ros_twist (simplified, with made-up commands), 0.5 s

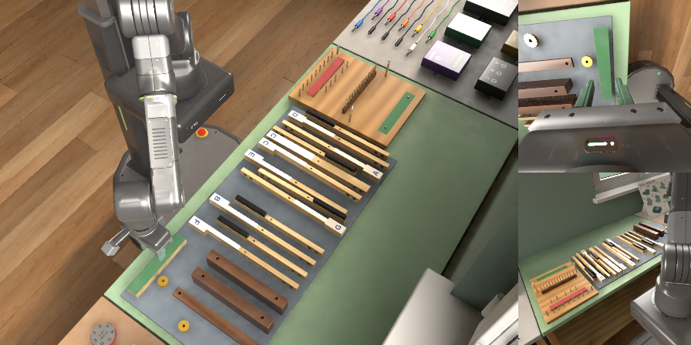R 377 -455 96, 0 1 -100, -100 0 0, 38. Base. Camera 918 -766 1258, -33 45 -83, 81 59 -1

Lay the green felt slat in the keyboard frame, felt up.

twist: {linear: {x: 0.000, y: -0.006, z: -0.069}, angular: {x: 0.00, y: 0.00, z: 0.00}}
gripper: {position: 0.038}
cmd_vel: {linear: {x: 0.000, y: 0.000}, angular: {z: 0.000}}
